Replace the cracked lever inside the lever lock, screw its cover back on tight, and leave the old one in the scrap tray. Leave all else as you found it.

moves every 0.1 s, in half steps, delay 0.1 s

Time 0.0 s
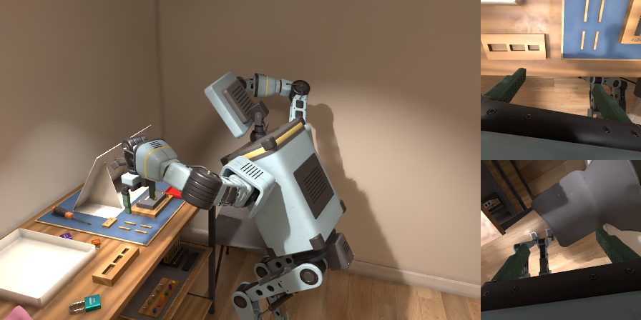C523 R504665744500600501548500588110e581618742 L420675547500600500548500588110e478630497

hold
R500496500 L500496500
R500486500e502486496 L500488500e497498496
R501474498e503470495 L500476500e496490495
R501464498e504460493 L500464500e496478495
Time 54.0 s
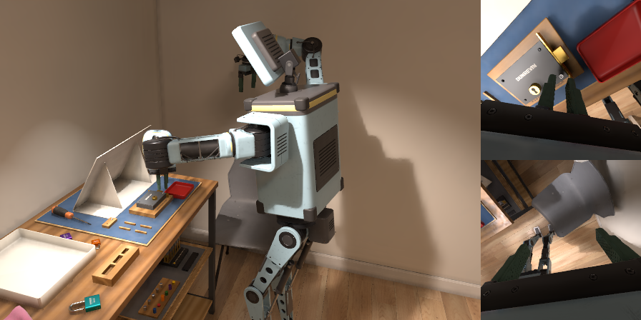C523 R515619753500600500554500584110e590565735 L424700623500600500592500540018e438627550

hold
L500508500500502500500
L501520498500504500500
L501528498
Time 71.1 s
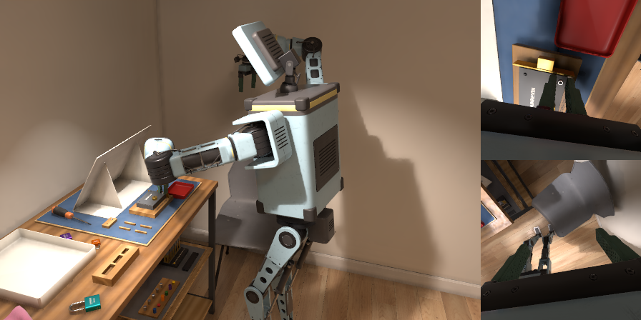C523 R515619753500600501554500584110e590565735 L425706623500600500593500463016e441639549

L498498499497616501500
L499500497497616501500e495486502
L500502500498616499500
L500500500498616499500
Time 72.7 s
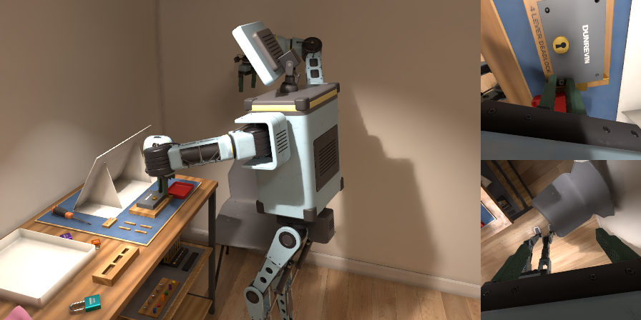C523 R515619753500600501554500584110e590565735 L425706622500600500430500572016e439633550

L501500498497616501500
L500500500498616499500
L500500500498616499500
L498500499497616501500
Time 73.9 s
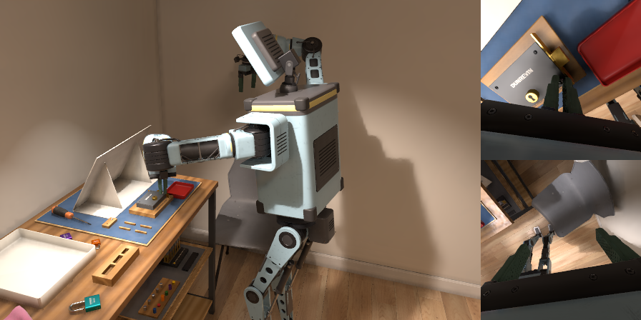C523 R515619753500600501554500584110e590565735 L425706623500600500593500538008e438629550

L500500500502450501500
L500500500502400501500
L500500500503384499500
L500500500503384499500e500502500
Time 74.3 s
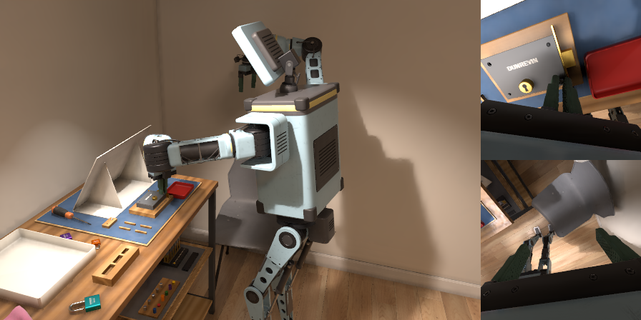C523 R515619753500600501554500584110e590565735 L425706623500600500564500577008e438630550

L500500500503384499500
L500500500503384499500
L498500499502384501500
L498500499502384501500
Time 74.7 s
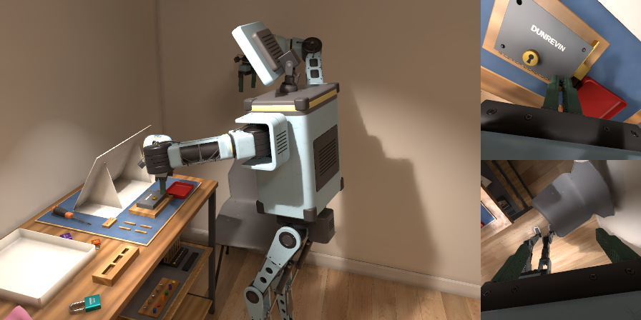C523 R515619753500600500554500584110e590565735 L425706623500600500481500598008e439631550

L498500499503382499500e501502498
L498500499503382499500
L498500499502384501500
L501500498500384500500
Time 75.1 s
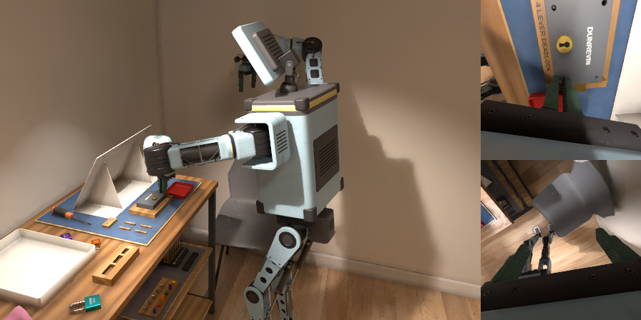C523 R515619753500600500554500584110e590565735 L425706623500600500411500546008e439632550

L501500498502384501500
L501498498502384501500e501502498
L501498498503384499500
L501500498503382499500
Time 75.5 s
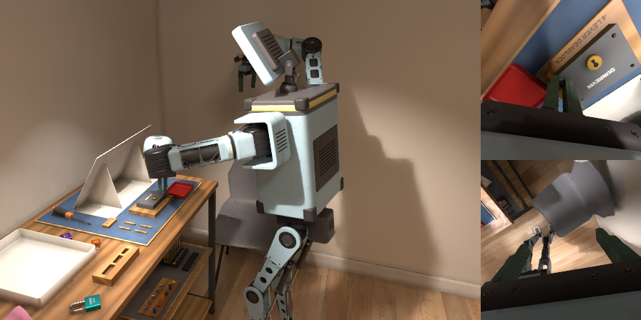C523 R515619753500600500554500584110e590565735 L424706623500600500408500461008e439634549

L500500500501382498500
L502498501501384498500e499504502
L502498501503384499500
L502500501503384499500
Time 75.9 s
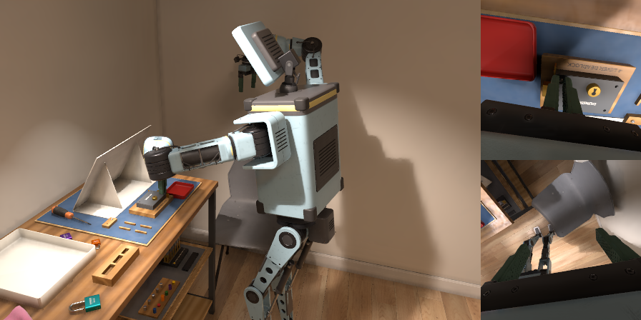C523 R515619753500600500554500584110e590565735 L424706622500600500474500404008e439636549

L502498501503384499500
L502498501503384499500e502504501
L502498501503384499500
L503498504503386499500
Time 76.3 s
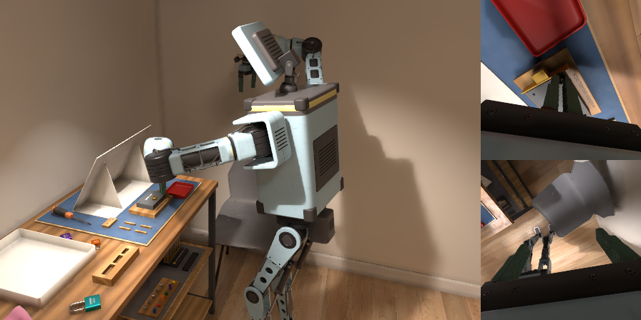C523 R515619752500600501554500584110e590565735 L424706622500600500558500419008e440638549

L503498504503398499500
L501498503503416499510
L501498503503452499508
L502500501500484500500
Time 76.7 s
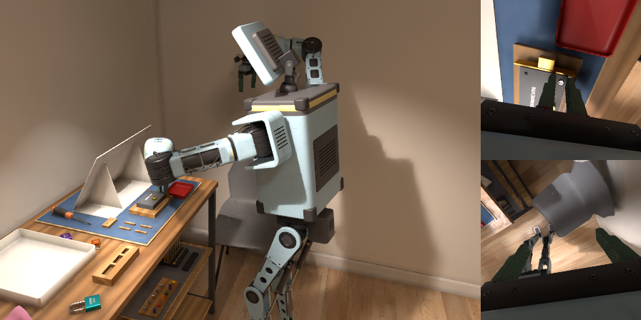C523 R515619753500600501554500584110e590565735 L424705623500600500597500476018e441640549

L500502500
L500502500500510500500
L500500500500550500500e497490501
L500500500498594499500
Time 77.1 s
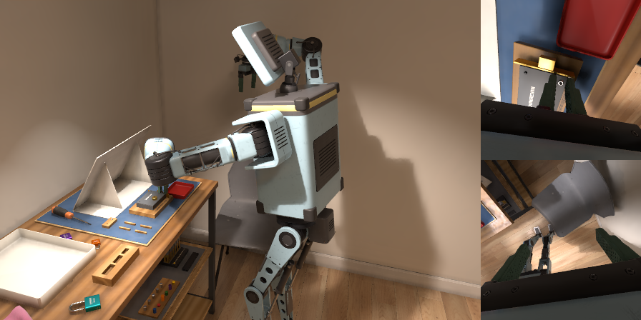C523 R515619753500600500554500584110e590565735 L425706623500600500596500471016e441640549

L498500499497614501500
L501500498497616501500
L500498500497616501500
L500500500498616499500
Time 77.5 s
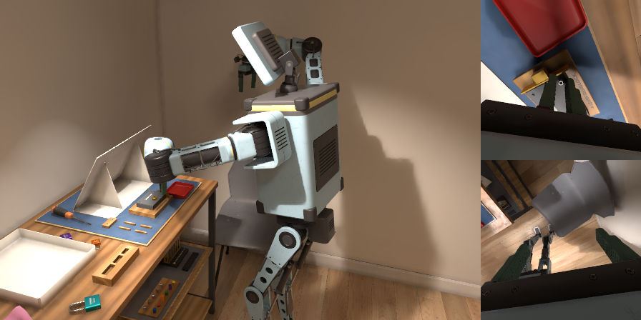C523 R515619753500600500554500584110e590565735 L425705622500600500541500409016e440638549

L500500500498616499500e497486501
L500500500499616502500
L500500500499618502500
L501502498498618499500
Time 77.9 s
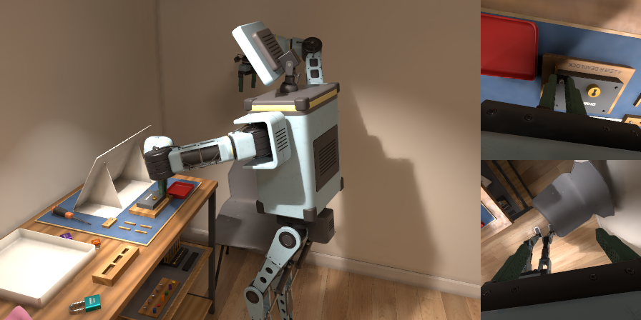C523 R515619753500600501554500584110e590565735 L425705623500600500455500411016e440635549

L498500499498616499500
L498500499497616501500e496488503
L500498500497616501500
L502498501498616499500
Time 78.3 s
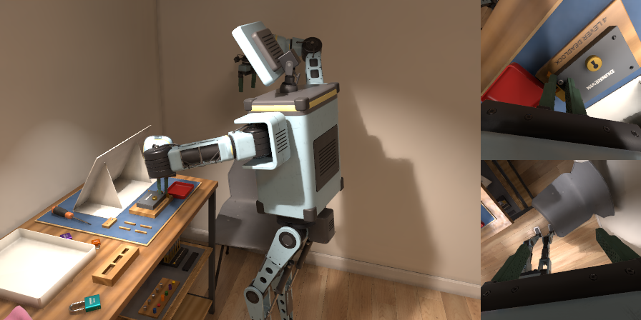C523 R515619753500600501554500584110e590565735 L424706622500600500402500480016e439634549

L500500500500616500500
L498502499500616500500
L500500500497616501500
L500498500497618501500e497486505
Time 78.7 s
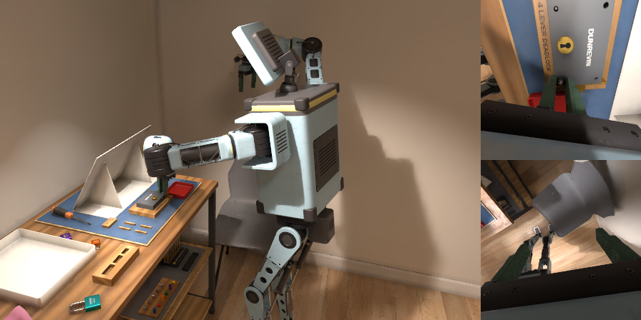C523 R515619753500600501554500584110e590565735 L424706622500600500422500563016e439633549

L500500500497618501500
L500500500498616499500
L500502500498616499500
L498500499497616501500
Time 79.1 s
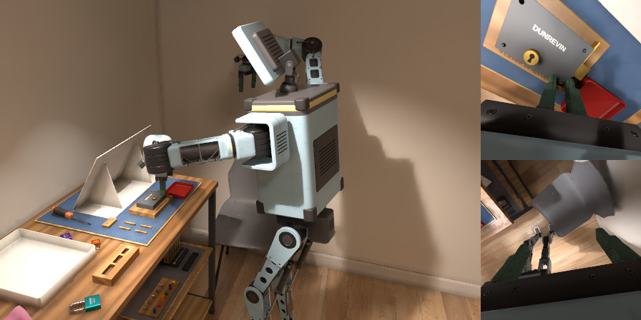C523 R515619753500600500554500584110e590565735 L425705623500600500501500600016e439631550

L500500500497616501500
L502500501498614499500
L500498500498602499500e499488502
L498498499499584502484
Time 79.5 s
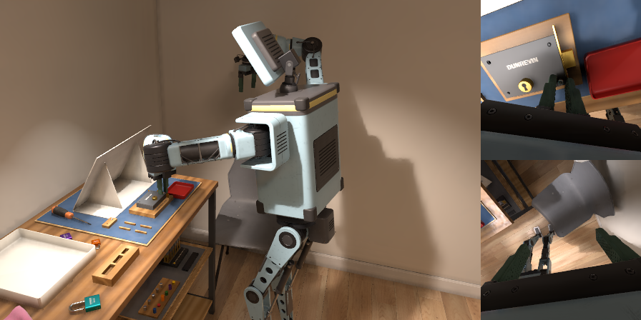C523 R515619753500600500554500584110e590565735 L425706623500600500577500564016e438630550

L500500500500548500500
hold
L501502498498502499500
L501502498500492500500
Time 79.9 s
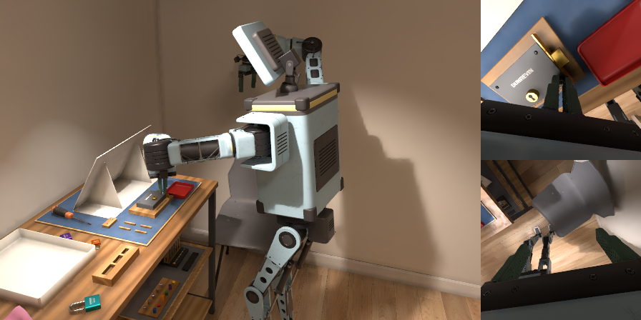C523 R515619753500600500554500584110e590565735 L424705623500600500593500538007e438629550

L501502498500450500500
L501502498500406500500
L501502498500388500500
L500502500503386499500e500502500
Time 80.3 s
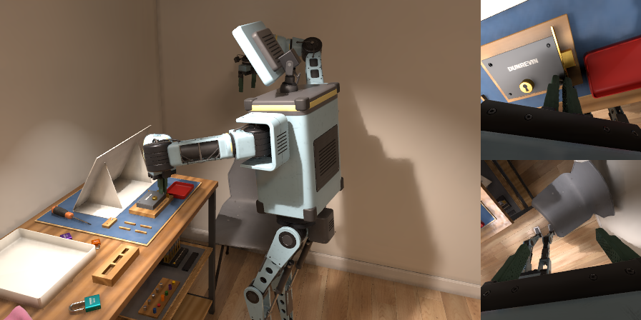C523 R515619753500600500554500584110e590565735 L424705623500600500565500576007e438629550

L500502500503386499500
L500502500503384499500
L500502500502384501500
L500502500502386501500
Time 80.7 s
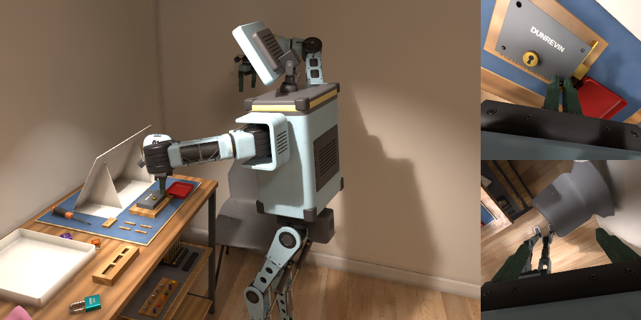C523 R515619753500600500554500584110e590565735 L424705623500600500483500598007e439630550

L500502500503386499500e501504498
L502502501503384499500
L502502501503384499500
L502502501502386501500
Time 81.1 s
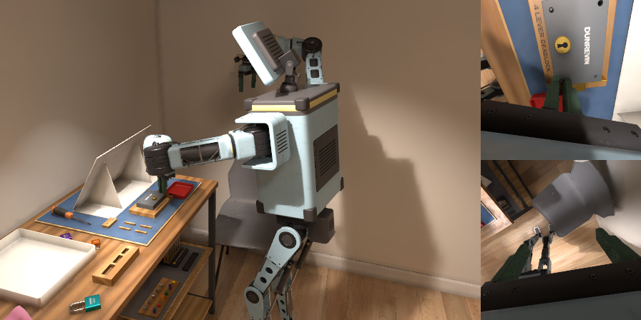C523 R515619753500600501554500584110e590565735 L424705622500600500413500549007e439632550

L502502501502386501500
L501502503503384499500e501504498
L501502503503384499500
L499502502502386501500
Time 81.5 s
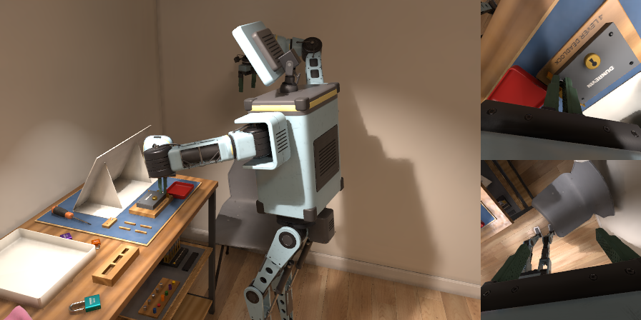C523 R515619752500600501554500584110e590565735 L424705622501600500407500464007e439634549

L499502502502386501500
L502502501502384501500
L501502503503384499500e501504498
L499502502503388499500
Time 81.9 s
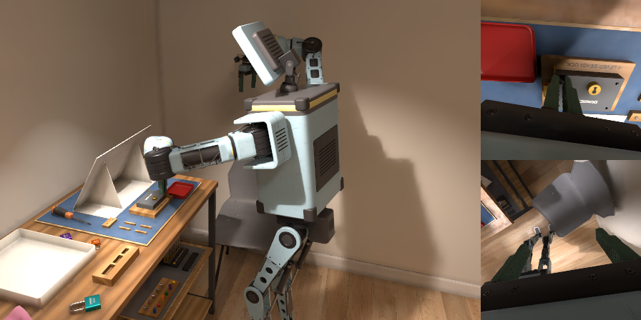C523 R515619753500600501554500584110e590565735 L425705622500600500468500405007e440636549

L499502502502400501500
L500502500502418501500
L499502502502452501500
hold
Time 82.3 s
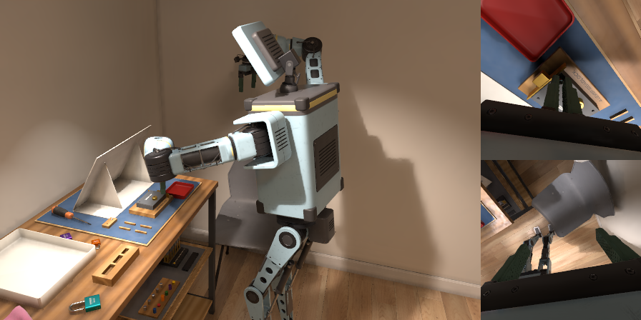C523 R515619753500600500554500584110e590565735 L424705622500600500535500406007e440637549

L500502500500498500500
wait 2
L500498500
L500494500
L499492502
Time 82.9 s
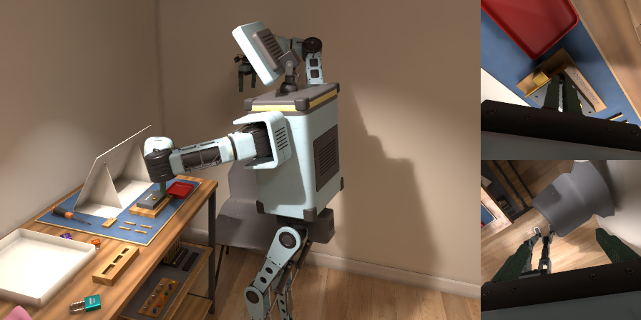C523 R515619753500600500554500584110e590565735 L425705622500600500538500408007e440637549

L500492500
hold
hold
hold
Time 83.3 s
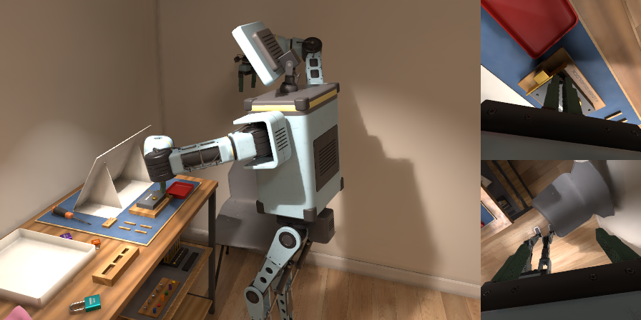C523 R515619753500600501554500584110e590565735 L425703622500600500538500407007e440637549

L500488500
L498476495
L489478474
L477488452
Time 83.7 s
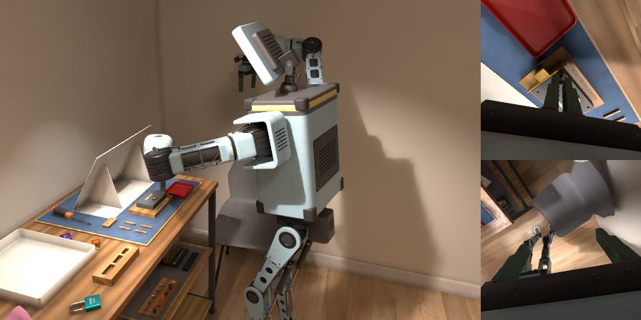C523 R515619753500600500554500584110e590565735 L424701622500600500538500407007e440636548

L459494434
L443496426
L434498423e514482455
L430500426
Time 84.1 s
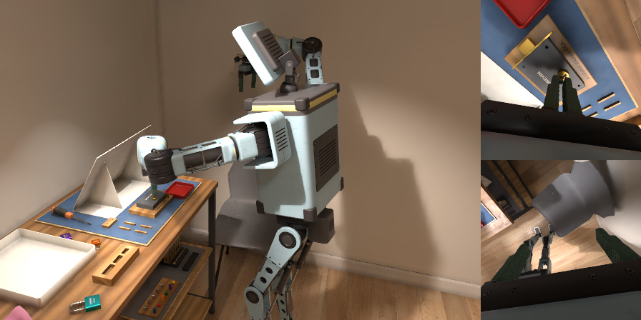C523 R515619752500600500554500584110e590565735 L416699608500600500538500407007e442633538

L433502430
L438508437498500499500
L449508449
L461508462
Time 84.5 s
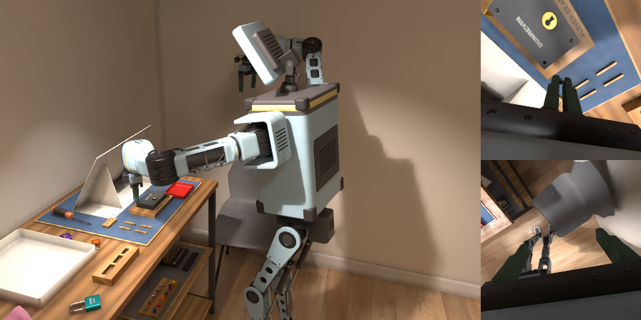C523 R515619753500600500554500584110e590565735 L401699593500600500538500407007e445631531

L466510469
L467514472
L466516474
L466518474
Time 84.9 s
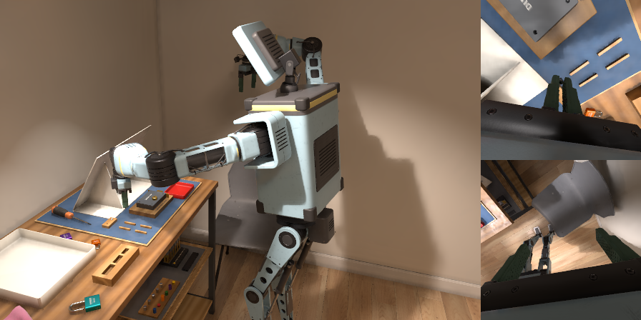C523 R515619753500600501554500584110e590565735 L394702585500600500538500407007e445632531

L466518474
L468516475
L467516476
L466518474
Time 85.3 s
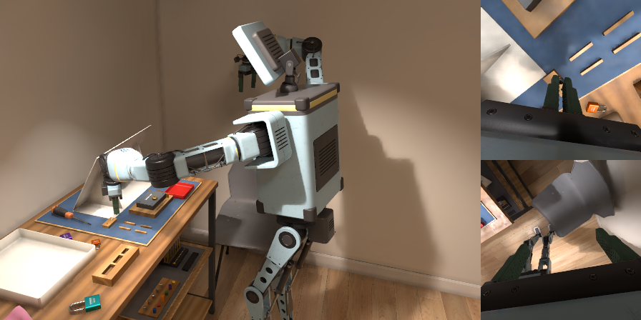C523 R515619753500600501554500584110e590565735 L386706579500600500538500407007e444633533

L470516476
L476512481
L486508488
hold
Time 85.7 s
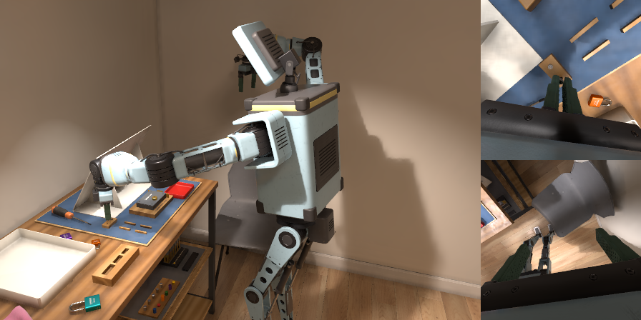C523 R515619753500600501554500584110e590565735 L380709574500600500538500407007e444635536

hold
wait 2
L500502500
L502506501
L501510503
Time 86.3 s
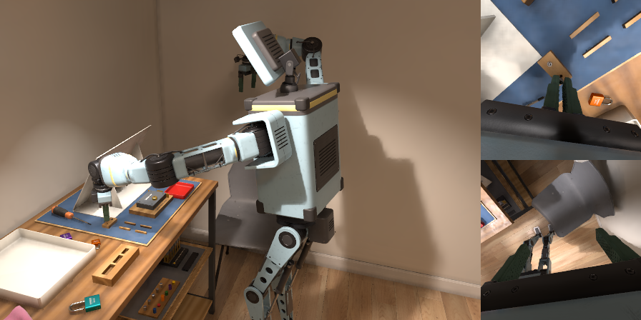C523 R515619753500600501554500584110e590565735 L379710573500600500538500408007e443635536

L501510503
L500508500
L501508498
L500508500
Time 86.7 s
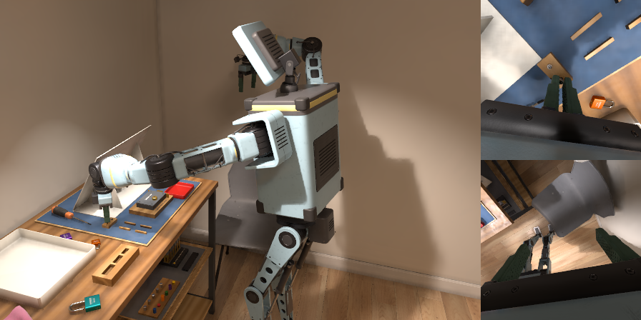C523 R515619753500600500554500584110e590565735 L379712573500600500538500408007e443636537

L500508500
L500508500
L500506500
L500504500
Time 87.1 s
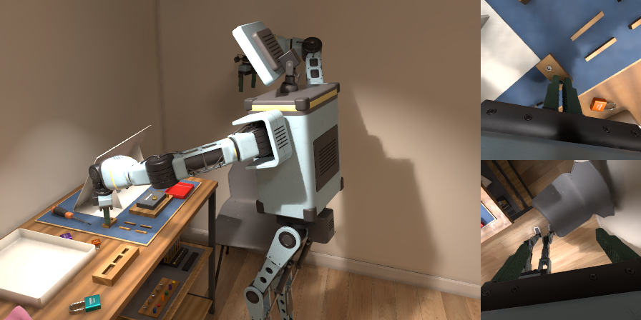C523 R515619753500600501554500584110e590565735 L380713573500600500538500407007e443637537

hold
hold
hold
L500500500500500500510
hold
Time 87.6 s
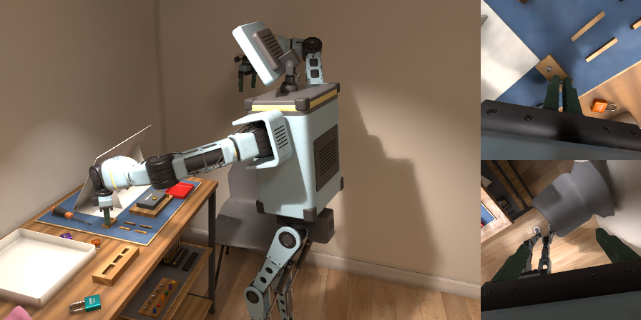C523 R515619753500600501554500584110e590565735 L380714573500600500538500408007e443637537

hold
hold
L500492500
L502478501
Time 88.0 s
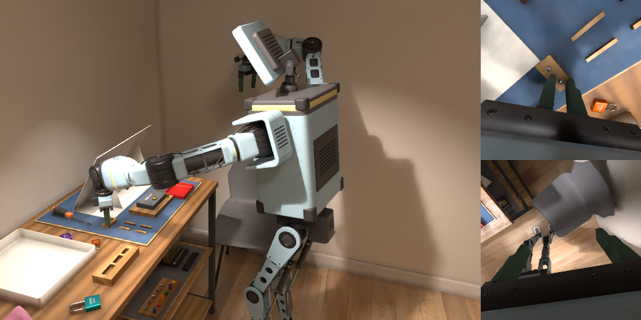C523 R515619753500600501554500584110e590565735 L380714573500600500538500407017e443637537

L512466506500514500506
L530464515500536500500
L550462530500560500510
L565458540498580499500e508474471
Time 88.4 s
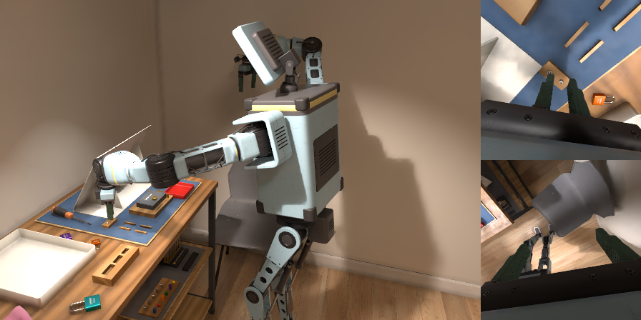C523 R515619753500600500554500584110e590565735 L384707576500600500520500402030e444634534

L570464547498592499500
L569476553498598499500
L567490554498600499500
L562496554499600497500
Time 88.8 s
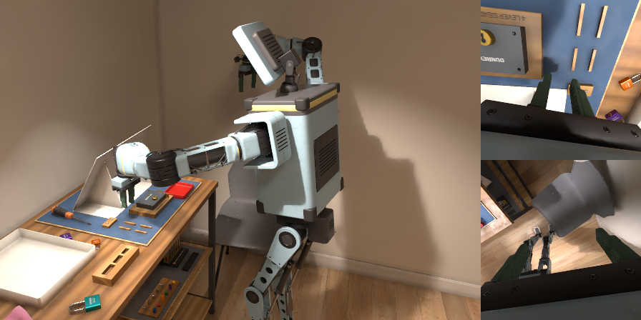C523 R515619753500600500554500584110e590565735 L399700587499600499450499413031e446630529

L561500556499600497503
L559498557500600500500
L551496553500594500500e489496521
L540492550498584499500
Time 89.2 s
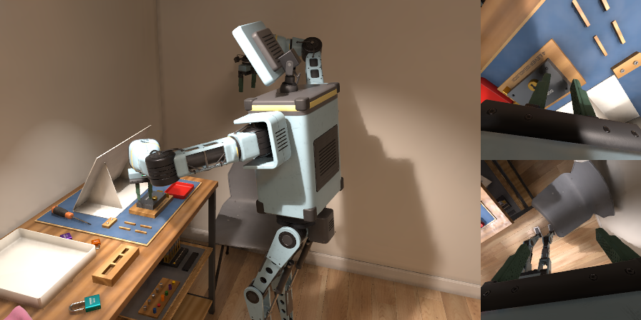C523 R515619753500600501554500584110e590565735 L412699600500600500404500472034e445631531

L531490545498572499500
L523490539500562500500
L516492526500544500500
hold
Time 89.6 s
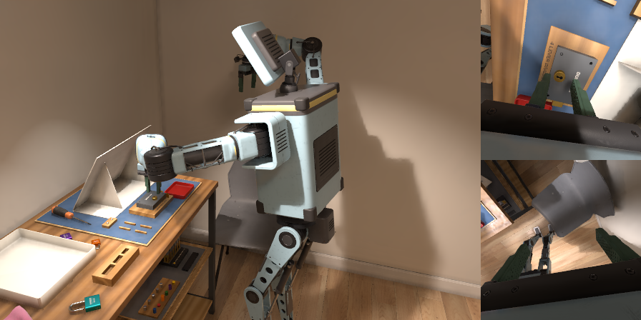C523 R515619753500600501554500584110e590565735 L418697609500600500403500524034e442631537

L501500503
L500500500500500500500
L500500500
hold
L498508499
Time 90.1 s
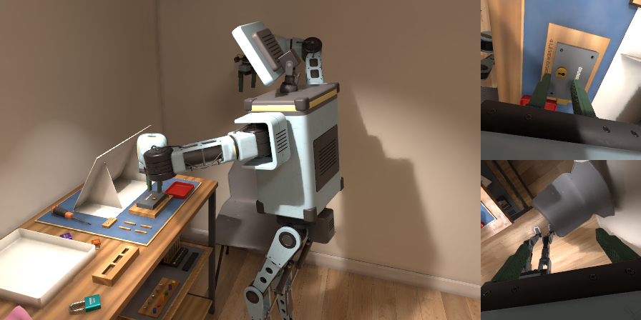C523 R515619753500600501554500584110e590565735 L419697610500600500404500528034e442631538

L498524499
L498532499
L498530499501500498500
L498524499
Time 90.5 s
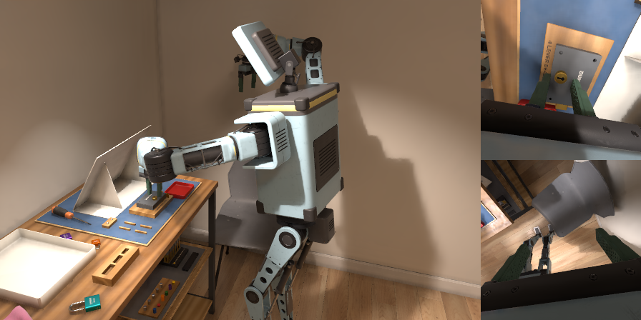C523 R515619753500600500554500584110e590565735 L418702610500600500404500528034e442632539

L500520500
L500514500
L500506500
hold
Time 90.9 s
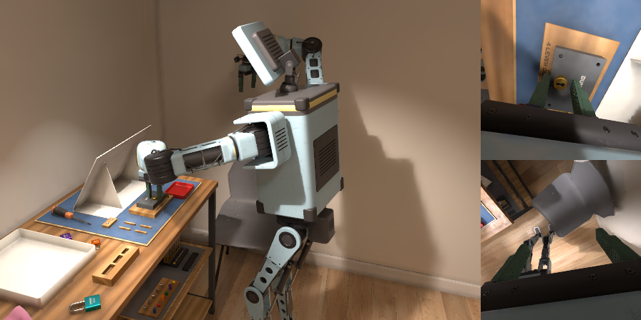C523 R515619753500600501554500584110e590565735 L418706609500600500404500528034e442634539

L502500501500500500466
hold
hold
hold
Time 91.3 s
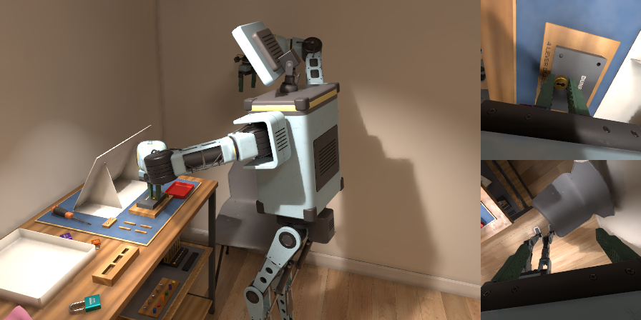C523 R515619753500600501554500584110e590565735 L418706610500600500404500528021e442634539

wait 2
L500488500
L500478500
L498474499
L499478493
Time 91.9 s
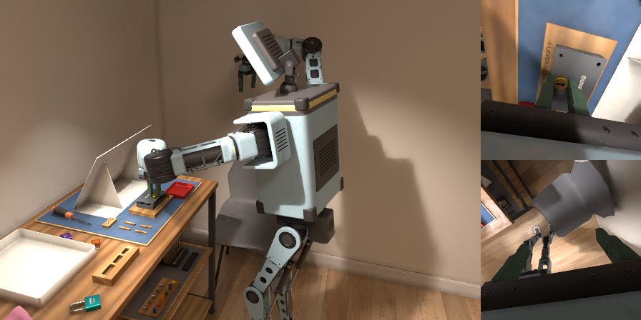C523 R515619753500600501554500584110e590565735 L418703610500600500404500528021e442633539

L502486474
L502496452
L502504425
L504506408
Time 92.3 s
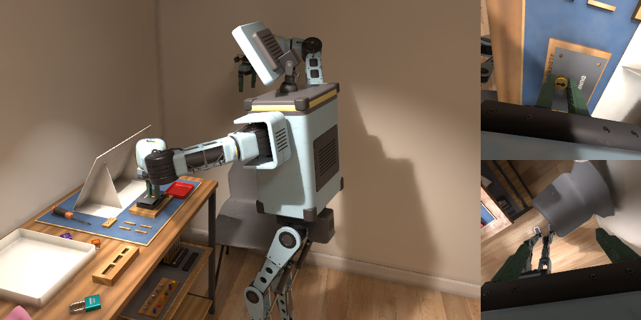C523 R515619753500600500554500584110e590565735 L418701602500600500404500528021e444632533

L505504399500498500500
L505502399
L504506412
L503512428
